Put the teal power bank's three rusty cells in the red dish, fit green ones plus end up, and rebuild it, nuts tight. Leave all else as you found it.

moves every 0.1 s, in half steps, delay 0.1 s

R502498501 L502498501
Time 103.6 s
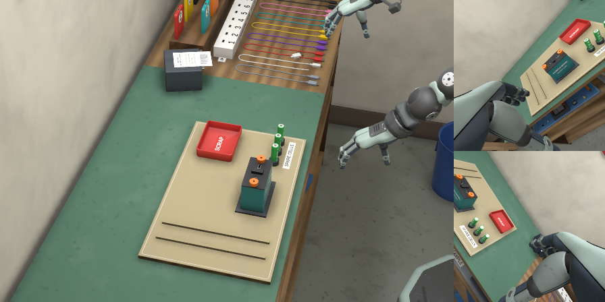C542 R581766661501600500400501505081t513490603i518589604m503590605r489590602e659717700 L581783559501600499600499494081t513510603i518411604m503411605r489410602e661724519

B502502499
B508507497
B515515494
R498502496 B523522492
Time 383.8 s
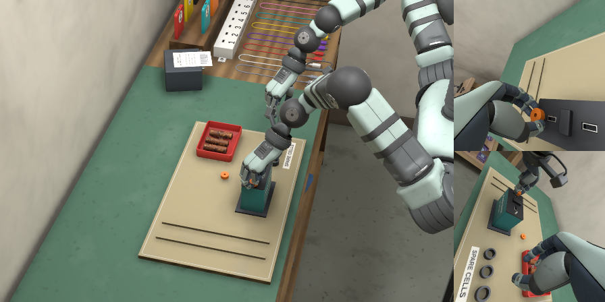C542 R539811636501600499426501433013t512522604i513557606m506537562r492534555e615732678 L521820579500600500588500548016t513475604i520446605m505448605r492466552e564726548

L502500497500604500500i500503499r500500498
L502500497502608501500
L502500497502606501500t499493498r500500498
L501500498502604501500t499492498i499504499m500504499r500500498e477496398
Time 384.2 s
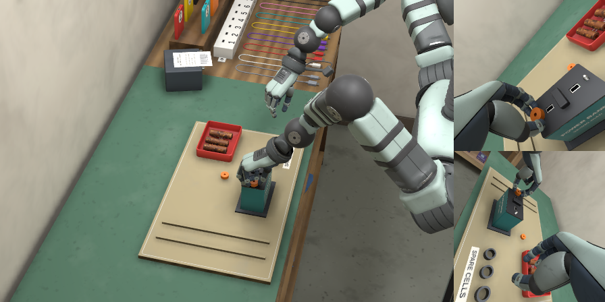C542 R539811636501600499426501433013t512522604i513557606m506537562r492534555e615732678 L521820578500600500596500472016t514475604i520445605m505447605r492466550e560720527

L501500498499604502500t499490497i499506499m500505498r500499498e487502416
L501498498499606502500t499489497m500506498
L501500498499606502500t499490497
L499500497502608501500t499492498i499505499m500505498r500499499
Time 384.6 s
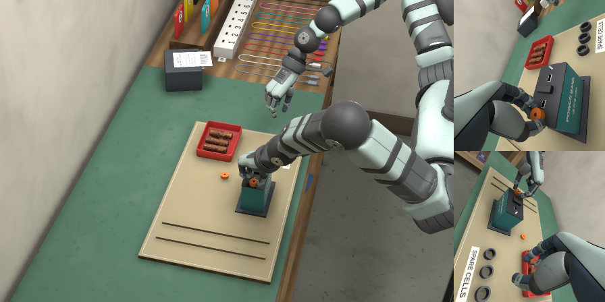C542 R539811636501600499425501433013t512522604i513557606m506537562r492534555e615732678 L521820579500600499549499413015t513474604i520446605m505447605r492465548e556723511

L501500498502610501500t498493498i499504499
L501500498499610502500t498492498
L501500498499610502500t498491497i499506498m500506498r499499499
L501500498499610502500t499490497
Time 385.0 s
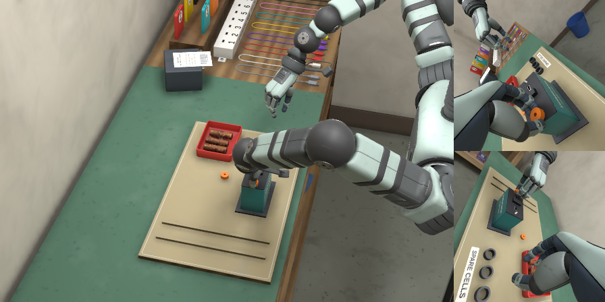C542 R539811636501600499425501433013t512522604i513557606m506537562r492534555e615732678 L521820579500600500470500405015t513474604i519445605m505447605r492464547e550731512

L501500498499610502500
L501500498500610500500
L502500497500610500500
L502500497499608502500
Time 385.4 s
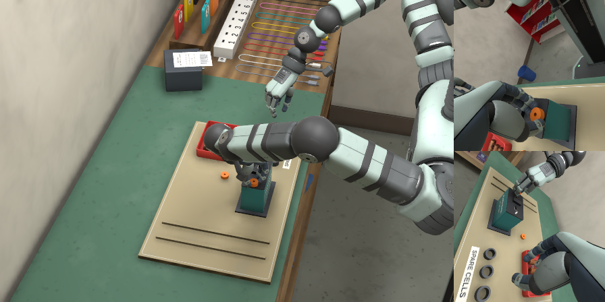C542 R539811636501600499425501433013t512522604i513557606m506537562r492534555e615732678 L521820579500600501406500466015t513474604i519445605m505447605r491464546e546741528

L502500497499608502500
L502500497499608502500
L502502497499608502500
L502502497499608502500
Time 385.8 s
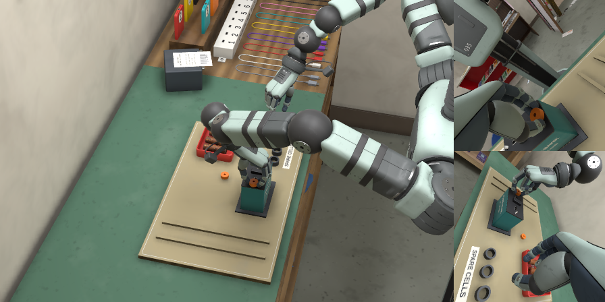C542 R539811636501600499426501433013t512522604i513557606m506537562r492534555e615732678 L521820580500600501406500535015t512474604i519446605m505447605r491464546e548749544

L502500497497600501500
L502500497497580501500e530506554
L502500497500556500500
L502500497500526500500
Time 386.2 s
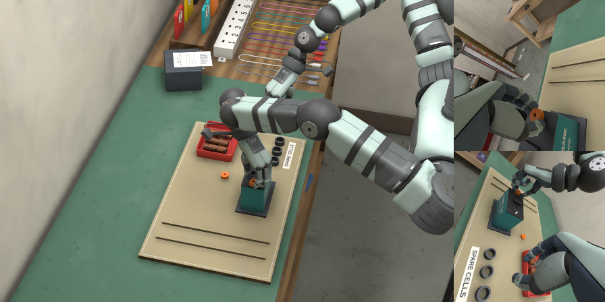C542 R539811636501600499426501433013t512522604i513557606m506537562r492534555e615732678 L521820580500600500444500583015t512474604i519446605m505447605r491464546e554750555

L500500496
hold
hold
Lt500494498i500503499m500504498
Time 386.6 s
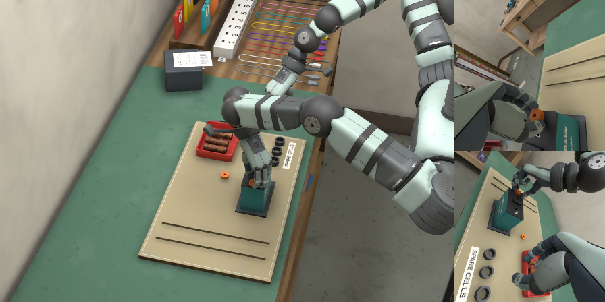C542 R539811636501600499426501433013t512522604i513557606m506537562r492534555e615732678 L521820580500600500446501584015t512474604i519446605m505447605r491464546e554750556

L502500497502496501500t500499500i500501500m500501500
L502500497502492501500t500501500i500499500m500499500
L500498496500486500500
L500500496500470500500i500499500m500499500
L500500496500450500500t500501500i500499500m500499500
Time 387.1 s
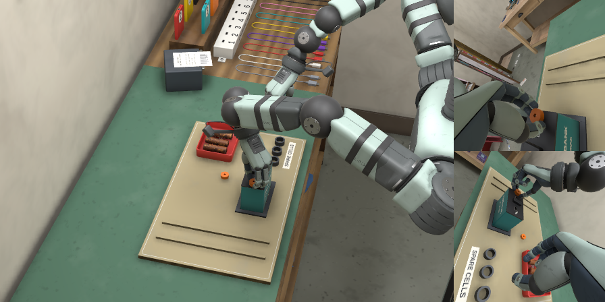C542 R539811636501600499426501433013t512522604i513557606m506537562r492534555e615732678 L521820579500600500440500580019t512476604i520445605m505445605r491464546e552750554

L502500497500424500500t500504500i500496500m500497500
L502498497502404501500i500497500m500497500
L502498497502396501500t500502500i500499500
L502498497501396498500t501501500m500498500r500501503
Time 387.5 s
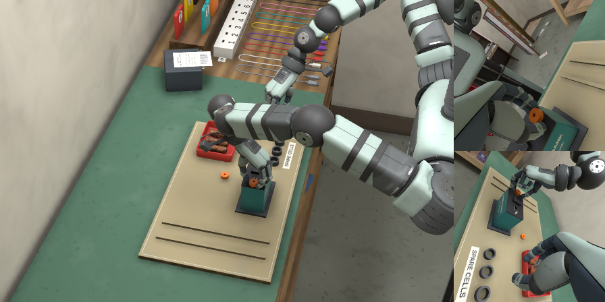C542 R539811636501600499426501433013t512522604i513557606m506537562r492534555e615732678 L521820579500600500405500531025t511479604i520442605m505442606r491464546e547747542

L504498498501396498500t501501500i500499500r501502505
L504498498500396500500r501502506
L502496497502396501500r500501505
L502498497503396499500r500501504
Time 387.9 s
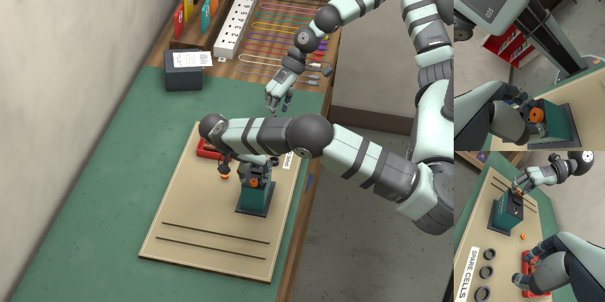C542 R539811636501600499426501433013t512522604i513557606m506537562r492534555e615732678 L521820579500600499415500447027t512480604i520441605m505441606r492466552e546739526

L502498497503396499500r500500503
L501498498500394500500e519464429
L501498498500394500500
L502498497502396501500
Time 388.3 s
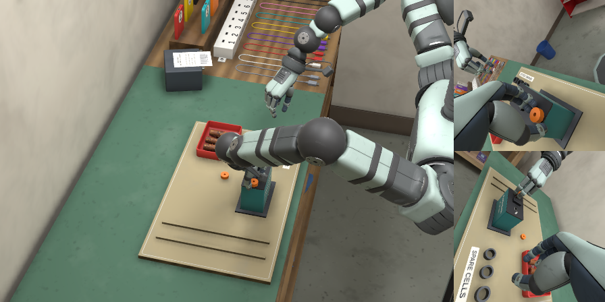C542 R539811636501600499425501433013t512522604i513557606m506537562r492534555e615732678 L521820579500600499469499405027t512480604i520441605m505441606r492466555e551730511

L503498499502396501500
L503498499501396498500
L503500499501396498500
L500500500500398500500
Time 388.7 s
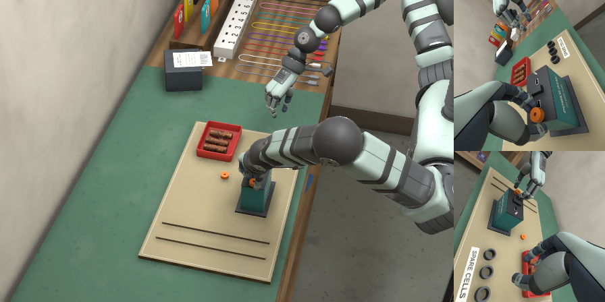C542 R539811636501600499426501433013t512522604i513557606m506537562r492534555e615732678 L521820578501600500544499410027t512480604i520441605m505441606r492466555e556723511

L502498501502414501500
L502496501502436501500
L501498498500466500500
L501500498500488500500
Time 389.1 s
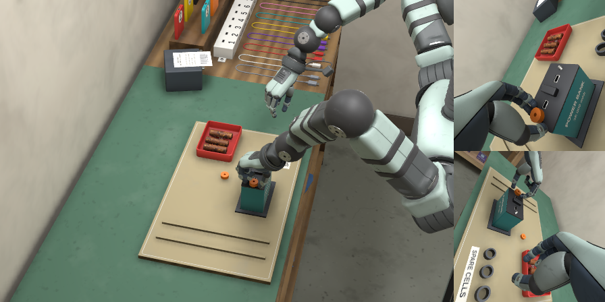C542 R539811636501600499426501433013t512522604i513557606m506537562r492534555e615732678 L521820579500600500585500448027t512480604i520441605m505441606r492466555e561718523

hold
hold
hold
L501498498
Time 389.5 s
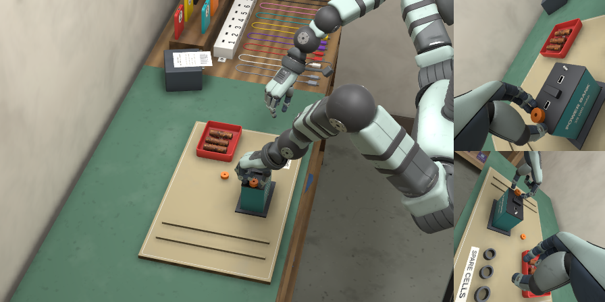C542 R539811636502600499426501433013t512522604i513557606m506537562r492534555e615732678 L521820578500600500587500450027t512480604i520441605m505441606r492466555e561718523

Lt500498500i500502500m500504499
Lt500496500i500504500m500506499
Lm500505500
Lt500497500i500504500m500504500
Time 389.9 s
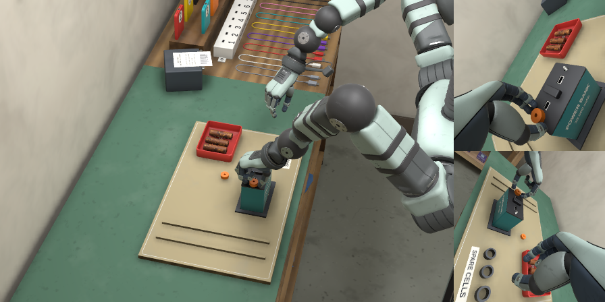C542 R539811636501600499426501433013t512522604i513557606m506537562r492534555e615732678 L521820579500600500586500450021t512478604i520443605m505445605r492466555e561718523

Lt500497500i500504500m500503500
Li500504500
Li500501500
Lt501493498i500502499m500503498r500500498
Lt501487496i499505498m500506497
Lr500500497
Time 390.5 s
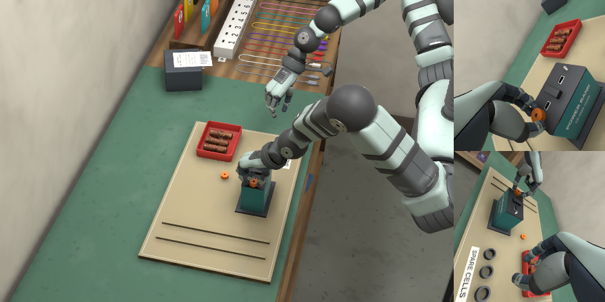C542 R539811636501600499426501433013t512522604i513557606m506537562r492534555e615732678 L521820579500600500586500450015t513475604i520446605m505448605r492466554e561718523

L504500498500512500500t501488496i499507498m499507498
L502500497500534500500r500500498
L501500498500558500500r500500498
L501500498500576500500r500500498
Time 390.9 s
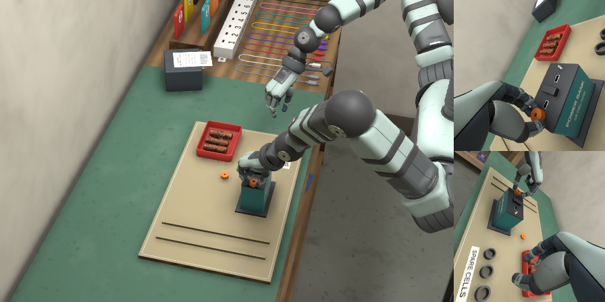C542 R539811636501600499426501433013t512522604i513557606m506537562r492534555e615732678 L521820579500600499572500431015t513475604i520446605m504449605r492466551e559720517

L502500497502586501500
L501500498502588501500r500500498
L503500499499590502500
L503500499499590502500
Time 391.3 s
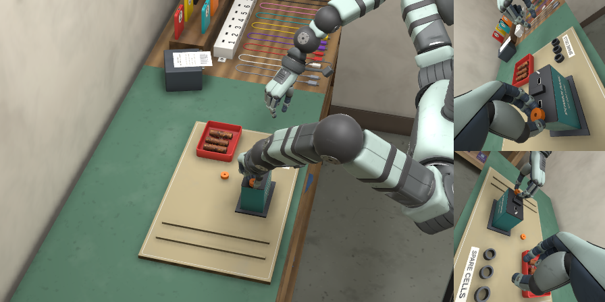C542 R539811636501600499425501433013t512522604i513557606m506537562r492534555e615732678 L521820579500600500516500401015t513474604i520446605m504449605r492466549e554726509

L503500499499588502500t500488497r500499498
L503500499500588500500
L504500498500584500500
L502500497500576500500
